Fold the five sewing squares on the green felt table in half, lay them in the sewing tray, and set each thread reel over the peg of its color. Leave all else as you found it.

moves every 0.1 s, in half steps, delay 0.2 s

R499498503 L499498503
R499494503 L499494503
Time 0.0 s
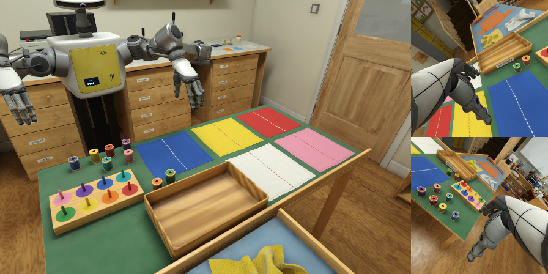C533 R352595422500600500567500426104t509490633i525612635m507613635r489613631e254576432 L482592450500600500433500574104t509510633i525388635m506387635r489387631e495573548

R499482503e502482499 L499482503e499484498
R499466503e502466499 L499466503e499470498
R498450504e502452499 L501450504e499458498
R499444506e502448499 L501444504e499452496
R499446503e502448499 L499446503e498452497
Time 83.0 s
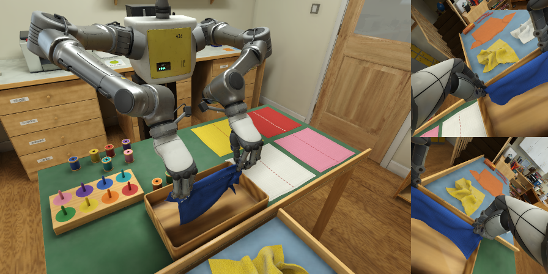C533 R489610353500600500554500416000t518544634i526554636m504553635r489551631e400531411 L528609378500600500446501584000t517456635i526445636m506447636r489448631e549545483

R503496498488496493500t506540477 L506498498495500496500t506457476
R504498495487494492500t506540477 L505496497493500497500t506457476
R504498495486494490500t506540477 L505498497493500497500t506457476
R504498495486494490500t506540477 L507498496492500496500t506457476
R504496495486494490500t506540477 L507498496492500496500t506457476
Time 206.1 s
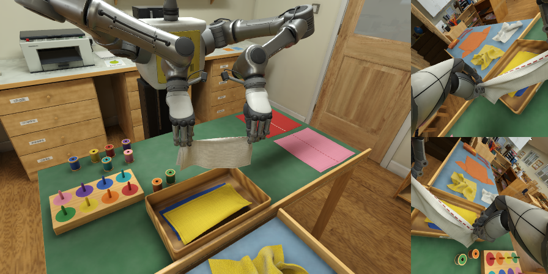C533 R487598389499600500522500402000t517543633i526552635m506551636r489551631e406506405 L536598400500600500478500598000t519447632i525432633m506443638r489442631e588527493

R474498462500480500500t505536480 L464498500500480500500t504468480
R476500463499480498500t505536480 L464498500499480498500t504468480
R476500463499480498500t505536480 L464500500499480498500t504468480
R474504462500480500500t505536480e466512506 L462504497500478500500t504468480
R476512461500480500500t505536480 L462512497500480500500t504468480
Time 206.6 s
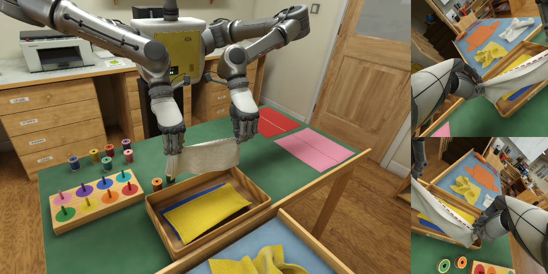C533 R480598380500600500540500408000t517543633i526552635m506551636r489551631e392510407 L527598400500600501460499592000t519447632i525432633m506443638r489442631e581526485

R481522464500484500500t505536480 L467524493500484500500t504468480
R483534471500488500500t505536480 L476534492500488500500t504468480e467520469
R489540481499492498500t505536480 L488540496500492500500t504468480
R496538491499496498500t505536480 L494538499t504468480
R501528497t505536480 L499530503t504468480
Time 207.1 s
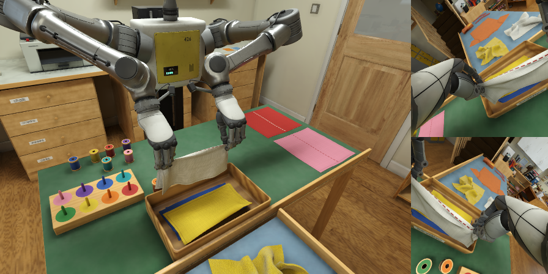C533 R475604371499600500553501415000t517543633i526552635m506551636r489551631e385514407 L518604397500600501447499585000t519447632i525432633m506443638r489442631e571529477

R502518499t505536480 L502518503t504468480
R500510500t505536480 L502508503t504468480
Rt505536480 Lt504468480
Rt505536480 Lt504468480
R500496500500500500500t505536480 Lt504468480
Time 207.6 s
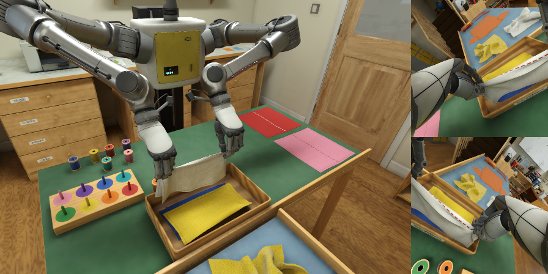C533 R475611370500600500554500416000t517543633i526552635m506551636r489551631e386517406 L518611397500600501446499584000t519447632i525432633m506443638r489442631e570534475

Rt505536480 Lt504468480
Rt505536480 Lt504468480
Rt505536480 L502498503t504468480
Rt505536480 Lt504468480
Rt505536480 L502500503t504468480
R501502502t505536480 L503502505t504468480
R503506501501500502500t505536480 L505504504503498501500t504468480
R502510499504500502500t505536480 L507508503504498502500t504468480
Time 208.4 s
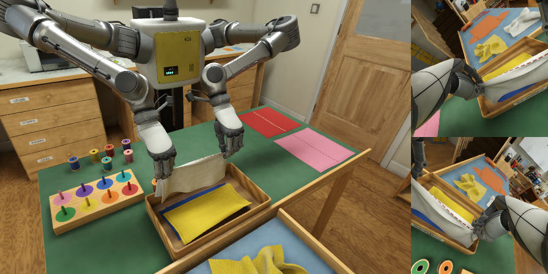C533 R475610370500600500554500416000t517543633i526552635m506551636r489551631e386517406 L518611397500600501446499584000t519447632i525432633m506443638r489442631e570534475

R503514498504500502500t505536480 L506514501504500502500t504468480
R503518498507500503500t505536480 L507518503504500502500t504468480
R504520495507500503500t505536480 L508518502505500504500t504468480
R506520494505500504500t505536480 L511518498505500504500t504468480
R506518491504502502500t505536480 L511518495505500504500t504468480
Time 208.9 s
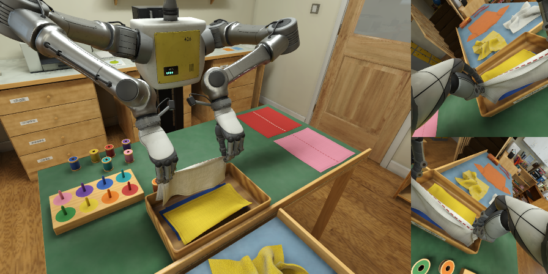C533 R476614369498600504554505416000t517543633i526552635m506552636r489551631e388519404 L518615397498600504446495584000t519447632i525432633m506443638r489442631e570536474

R508516490504500502500t505536480 L512516492504500502500t504468480
R508514487504500502500t505536480 L512512489504500502500t504468480e494510494
R509512484t505536480 L513510487t504468480e495506496
R509510484501500502500t505536480 L513508487501500502500t504468480
R509508484502500503500t505536480 L514508488501500502500t504468480
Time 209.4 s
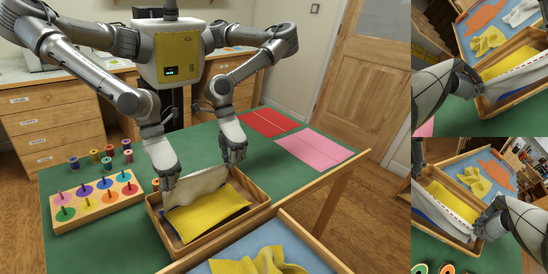C533 R478619366495600508554509416000t517543633i526552635m506552636r489551631e393521402 L520619394495599509446490583000t519447632i525432633m506443638r489442631e570539474

R511508483t505536480 L516508487501500502500t504468480
R511508483t505536480e525510491 L514510486501500502500t504468480
R512510485501500502500t505536480 L514510486501500502500t504468480
R511510483503500501500t505536480 L514510488501500502500t504468480
R509512484503500501500t505536480 L514510488501500502500t504468480
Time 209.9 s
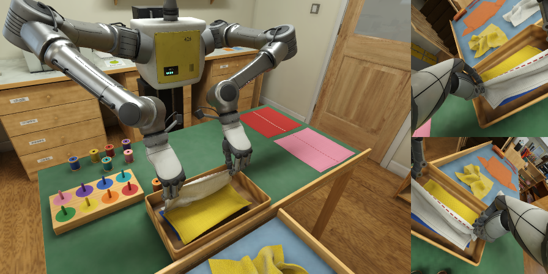C533 R480622362494599510554512417000t517543633i526552635m506552636r489551631e397524400 L523622390494599510446488583000t519447632i525432633m506443638r489442631e569541473

R508510487501500502500t505536480 L512508489503500501500t504468480
R507506488501502502500t505536480 L511506491t504468480
R504504492t505536480 L510504493501500502500t504468480
R504504495t505536480 L508502497t504468480
R502502499500500500500t505536480 Lt504468480
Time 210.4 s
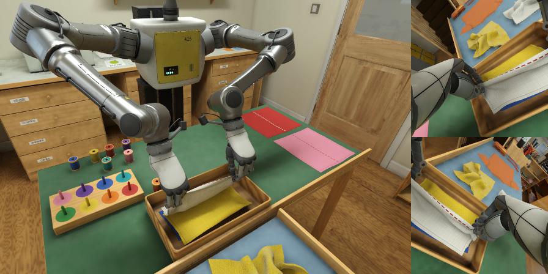C533 R483625358492599512553514417000t517543633i526552635m506552636r489551631e401527398 L525625386492599513446485583000t519447632i525432633m506443638r489442631e567544471

Rt505536480 Lt504468480
Rt505536480 Lt504468480
Rt505536480 Lt504468480
R500498500t505536480 L505500504t504468480
R502500499t505536480 L506502501t504468480
R504502495501500502500t505536480 L508502497t504468480
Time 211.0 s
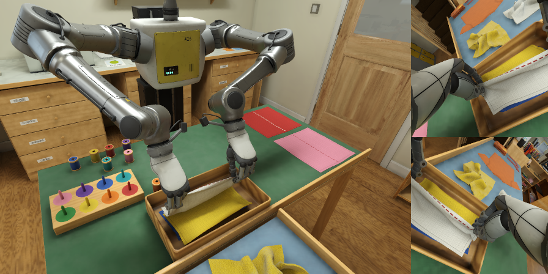C533 R483625358492599512554514417000t517543633i526552635m506552636r489551631e402527398 L526625386492599513446485583000t519447632i525432633m506443638r489442631e567545471

R504504492t505536480 L509504496t504468480
R505506489501500502500t505536480 L510508493501500502500t504468480
R508510487t505536480 L513510491t504468480
R508512487501500502500t505536480 L512512489501502502500t504468480
R508514487501500502500t505536480 L512514489t504468480
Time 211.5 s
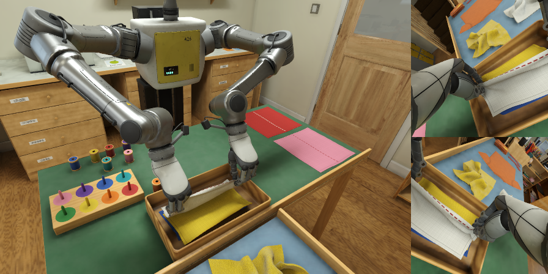C533 R484627356491599513554516417000t517543633i526552635m506552636r489551631e404529397 L527627384491599513446484583000t519447632i525432633m506443638r489442631e566547471

R508514487501500502500t505536480 L512514489501500502500t504468480
R508514487501500502500t505536480 L513514491t504468480
R507516488t505536480 L513514491503500501500t504468480
R507516488503500501500t505536480 L512514492t504468480
R507516488t505536480 L511514491501500502500t504468480e486510493
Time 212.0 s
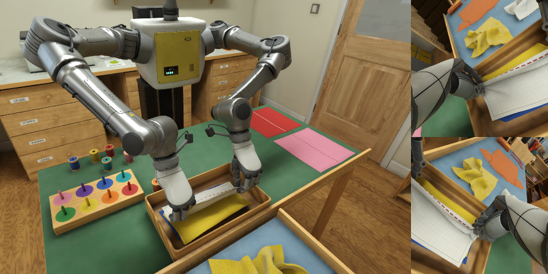C533 R486631352490598515554518417000t517543633i526552635m506552636r489551631e407533396 L529631380490598515447482583000t519447632i525432633m506443638r489442631e565550470

R506516491501502502500t505536480 L512516492t504468480e489516495
R504516492t505536480 L510516493501500502500t504468480e487520492
R504516492501500502500t505536480e519518497 L509516496t504468480
R504514495t505536480e517518496 L508512497t504468480
R502508496t505536480e512514497 L506506498500500500500t504468480
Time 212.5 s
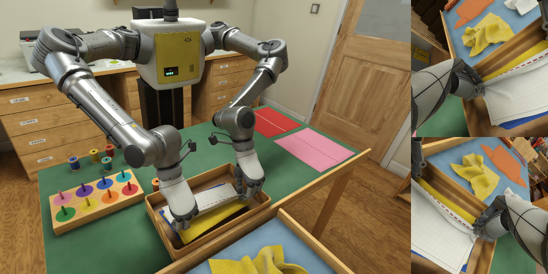C533 R488636350489598517553520417000t517543633i526552635m506552636r489551631e411538395 L531636378489598517447480582000t519447632i525432633m506443638r489442631e562553468

R500508500t505536480 L506508501t504468480
Rt505536480 Lt504468480
Rt505536480 Lt504468480
Rt505536480 Lt504468480
Rt505536480 Lt504468480
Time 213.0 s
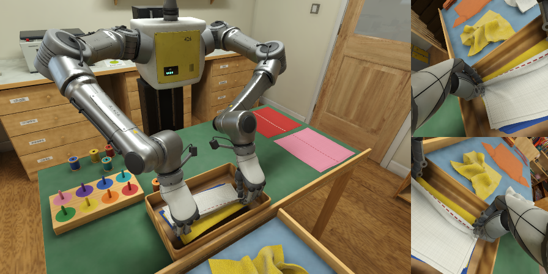C533 R489638349489598517553520418000t517543633i526552635m506552636r489551631e413539395 L532638377489598518447479582000t519447632i525432633m506443638r489442631e560555467

Rt505536480 Lt504468480
Rt504533483i492479489m499489493r500501501 Lt504470481i498514495m499517490r500499500
Rt501516493i497494497m501502498r500511502 Lt500488493i499505499m501503496r500491501
R498498501501502502500t497488501i501517501m500524502r500526502 L505496504t495520501i500490501m500485498r500479501
Rt495471502i501532501m499530501r500530501 Lt494537503i500482502m499475499r500475500
Rt495467501i499528499m499528499r500519499 L503496505t493543503i500482501m499477498r500483499
R502496503t497480500i498520499m499515498r500510498 Lt496525501i500490501m500483499r500490499
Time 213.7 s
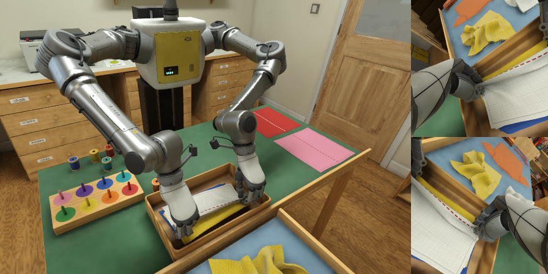C533 R488638349488598518553521418007t517540633i526561636m508566637r489569633e413540395 L532638377489598517447479582006t518453632i524427634m507435636r489427632e561554467

Rt499495499i498507499r500506498 Lt499508499i500498500
R501496502i499502500m499504500 L501496502
R501496502 L501496502t500499500m500497500
R501496502r500501500 L501496502m500497500
R501494502m500502500 L501494502m500497500
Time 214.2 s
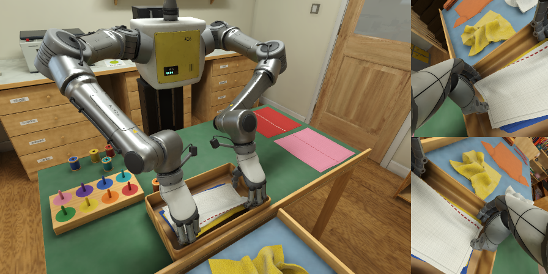C533 R488638349488598518552521418056t513515634i525587636m506586635r489587631e413539395 L532637377489598517447479582056t513486634i524413635m507415635r489413631e561554468

R501492502499500498500 L501492502t500499500m500497500
R501490504m500502500 L501492504497500499500m500497500
R501490504499500498500 L501490504
R499488503497500499500m500499500 L502488503497500499500m500500501
R501486502496500498500 L501486502496500498500m500501500
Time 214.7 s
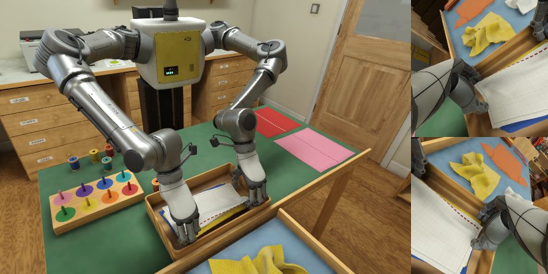C533 R488636349489598517553520417056t513515634i525587636m506588635r489587631e412538395 L532636377489598516447481583056t513485634i524413635m507411635r489413631e562553468

R503484501496500498500 L500486500496500498500m500502500
R503484498495500496500 L502484499496500498500
R503484498493500497500 L503484498495500496500
R503482498493500497500 L505482497495500496500
R506480498495500496500 L505482497493500497500
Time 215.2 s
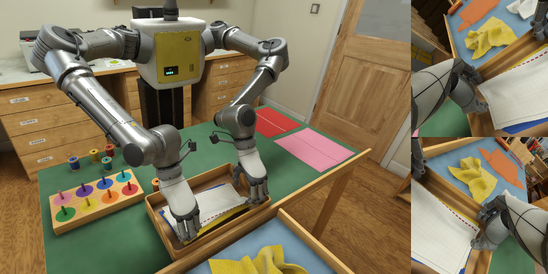C533 R489633348492599514553516417056t513515634i525587636m506587635r489587631e411537395 L533633376491599513447484583056t513485634i524413635m507413635r489413631e562552468

R503480498495500496500 L503480498493500497500
R503478498493500497500 L503478498495500496500
R502474499493500497500 L503474501495500496500
R501472502493500497500 L502472503493500497500
R499468506495500496500 L499470506492500496500
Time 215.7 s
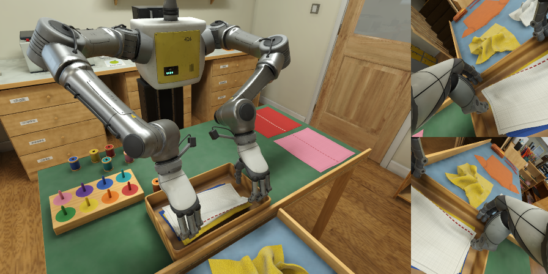C533 R490629346495600508553510416056t513515634i525587636m506587635r489587631e410534396 L534628374495600508446490584055t513485634i524413635m507413635r489413631e563550469

R497464509495500496500 L497466507492500496500
R494460513493500497500 L493462512495500496500
R491460516493500497500 L494458516495500496500e506474506
R492458520495500496500 L490458521496500498500e507472507
R488462522496500498500 L488462522496500498500e503472505
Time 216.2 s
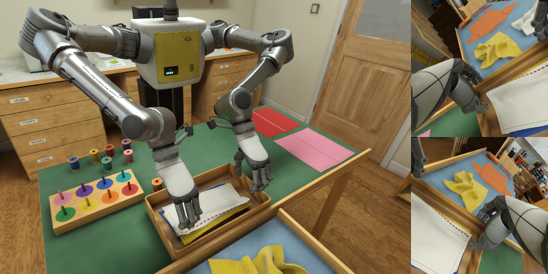C533 R489620347498600503554503416056t513515634i525587636m506587635r489587631e406528397 L533620375498600502446497584055t513485634i524413635m507413635r489413631e566545470

R487468523 L487468523e503480505
R487474521 L488474522
R492480520500500500500e494484506 L491482518500500500500
R494486516e498490504 L493488514
hold
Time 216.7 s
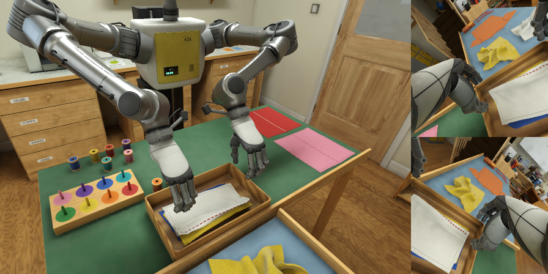C533 R486612352500600500554500416056t513515634i525587636m506587635r489587631e400522400 L530612380500600500446500584055t513485634i524413635m507413635r489413631e568538473

R499498506
hold
hold
hold
hold
R502496506 L502498506
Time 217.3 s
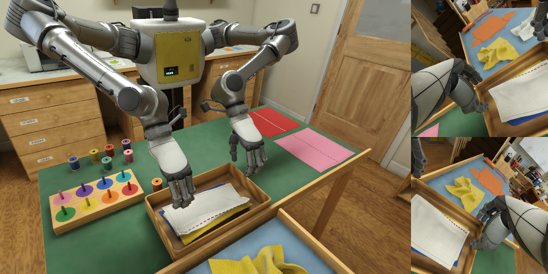C533 R486611353500600500554500416056t513515634i525587636m506587635r489587631e399520401 L529611381500600500446500584055t513485634i524413635m507413635r489413631e568537473

R503496508 L503498505
L503498505
R502498503
hold
hold
B500502500
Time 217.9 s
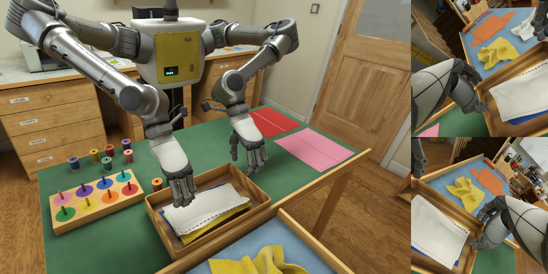C533 R486611354500600500554500416056t513515634i525587636m506587635r489587631e399520401 L530611382500600500446500584055t513485634i524413635m507413635r489413631e569537474

B500509500
B499521500
B498534500
B497546500
B497555501
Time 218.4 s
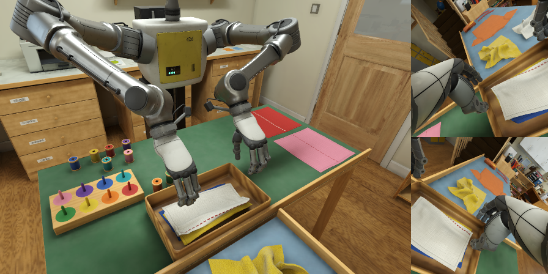C533 R490611356500600501554501416056t513515634i525587636m506587635r489587631e403520403 L534611385500600500446500584055t513485634i524413635m507413635r489413631e572537476

B497561501
B496565500
B496566500
B497565501
B497560501
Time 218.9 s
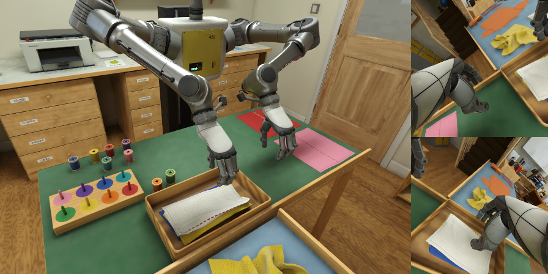C533 R516611375500600500554500416056t513515634i525587636m506587635r489587631e426520420 L560611403500600500446500584055t513485634i524413635m507413635r489413631e596537493

B497553500
B497544500
B498533501
B499520501
hold
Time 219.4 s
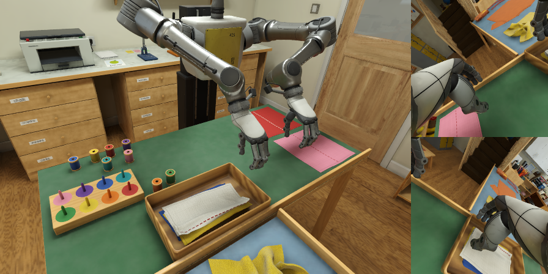C533 R539611392499600500554500416056t513515634i525587636m506587635r489587631e450520437 L583611420500600500446500584055t513485634i524413635m507413635r489413631e620537510

hold
hold
hold
hold
hold
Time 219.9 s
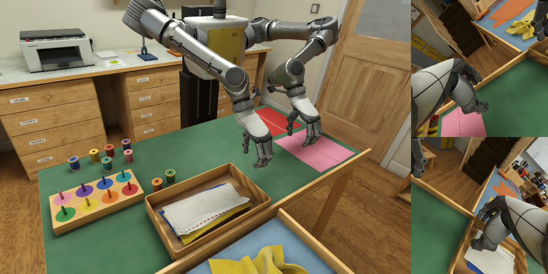C533 R541611393500600500554500416056t513515634i525587636m506587635r489587631e455520440 L585611421500600500446500584055t513485634i524413635m507413635r489413631e624537513

hold
hold
R503498512500504500500t500501500i500499500r500499500 L508498504500504500500t500499500m500501500r500501500
R510498522500510500500t501504500i500496500m500496500r500496500 L517498508500510500500t501496500i500504500m500504500r500504500
R519498536500516500500t501505500i500495500m500495500r500495500 L531498511500516500500t501495500i500505500m500505500r500505500
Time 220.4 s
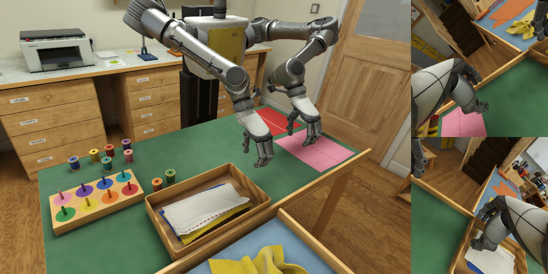C533 R542611393500600500554500416056t513515634i525587636m506587635r489587631e455520440 L585611422500600500446500584055t513485634i524413635m507413635r489413631e624537513

R524498547498520501500i500495500m500495500r500495500 L540498509500520500500i500505500m500505500r500504500
R528498556498524501500t500504500m500499500 L547498512500526500500t500495500m500501500
R531498561500528500500t501515498i499491498m500496499 L549498513498530501500t501484498i500508499m500504499r500501500
R533498564500532500500t500501500i500499500m500499500 L552498513498530501500t500499500i500501500m500501500
R534498566498532501500t500505500i500497500m500497500 L552500513500530500500e535498534
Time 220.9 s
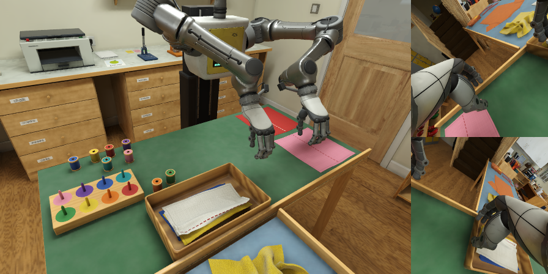C533 R547611404500600500538500408044t514521634i525581636m506582635r489581631e461516440 L594611424501600500462500593043t514478634i524419635m507419635r489418631e632537519

R537498567498530501500t499493501i501504501m500501501 L549500513500530500500e530496531
R538500568501530502500 L547496512498530501500m500499500e527494530
R540500567501530502500i500503500 L547498512499530503500e525500527
R540500567501530502500 L545500511501530502500e518496524
R543500568500530500500e589500515 L541500511500530500500
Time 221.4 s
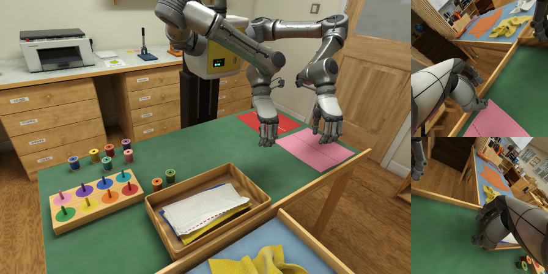C533 R556611420501600500511500401042t514522634i525580636m506581635r489581631e477514441 L607611426500600500489500599042t514478634i524420635m507420635r489418631e641536529

R543502568501532502500 L539500512500530500500
R544502567501530502500 L539500512500530500500
R546504565500530500500 L539502512500530500500
R548508564500530500500 L534508511500530500500
R549514563501530502500 L532512512500530500500
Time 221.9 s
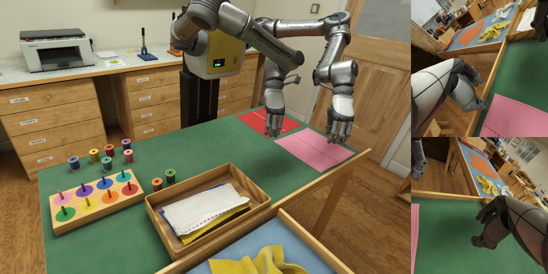C533 R568612437500600500483500401043t514521634i525581635m506581636r489581631e500514445 L618612429500600500517500599043t514479634i524420635m507419635r489418631e646534535

R550518565501530502500 L532516512500530500500
R549518563500530500500 L531518513500530500500
R551518562500530500500 L526518514500530500500
R552520559500528500500 L524518515500530500500
R552520559500528500500 L524518515500530500500
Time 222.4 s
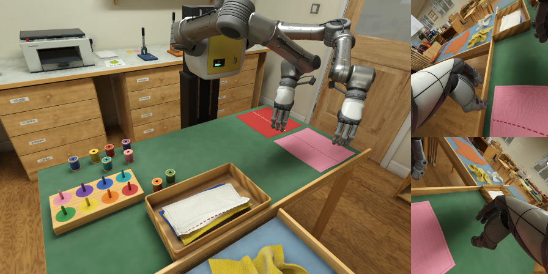C533 R581616454500600500456500410043t514521634i525581635m506581636r489581631e522520452 L627616431499600500543500590043t514479634i524420635m507419635r489418631e649540537

R552518557499528498500 L524518515501530497500
R555518557501528497500 L522518514501530497500e493536486
R555518557502530499500 L520518516500530500500e490532485
R554520555500530500500 L518518517500530500500
R554522553499528498500 L517520518500530500500
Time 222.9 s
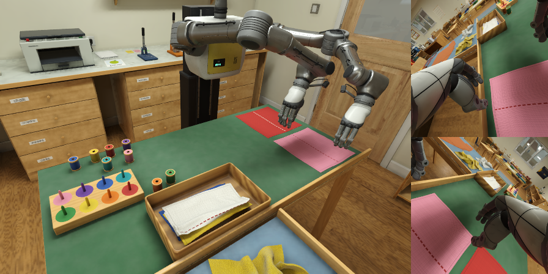C533 R596621469500600500434500425043t514521634i525581635m506581636r489581631e540531463 L634622435500600500566500575043t514479634i524420635m507419635r489418631e650551538

R554530548501526497500 L517528518502526499500
R548540543501524497500 L516538516502524499500
R533548528499516498500 L509548511502518499500
R517552515499508498500 L503552505502510499500e473528474
R506544506501504497500e508550516 L499544503
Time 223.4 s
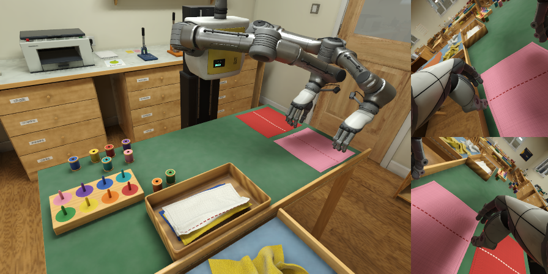C533 R610630482499600500417500444043t514521634i525581635m506581636r489581631e555545479 L640630439499600500582501557043t514479634i524420635m507419635r489418631e648559535

R499530503e504540507 L497528502499502498500
R497516502499500498500e501524504 L498516504
hold
hold
hold
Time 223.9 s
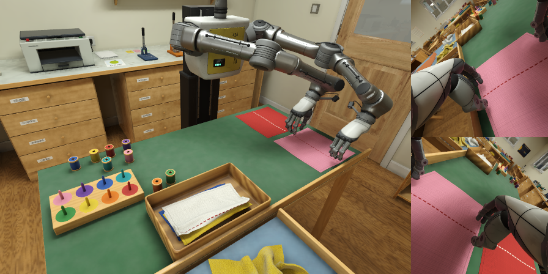C533 R612639483500600500416500446043t514521634i525581635m506581636r489581631e557556483 L640639439500600500584500554043t514479634i524420635m507419635r489418631e645564532

L496496501
hold
R496498498 L496496501
R493498497 L493496500
hold
hold
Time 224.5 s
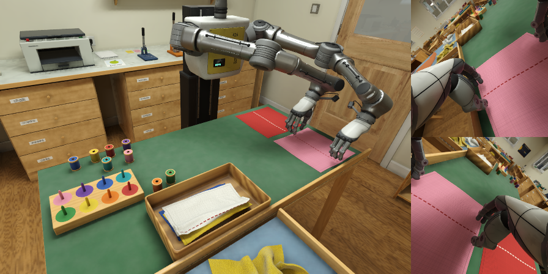C533 R612639483500600500416500446043t514521634i525581635m506581636r489581631e557556483 L640639439500600500584500554043t514479634i524420635m507419635r489418631e645564532

hold
R498502501 L497500502
R498504501 L497502502
R497506502 L496506501
R496508501 L496508501
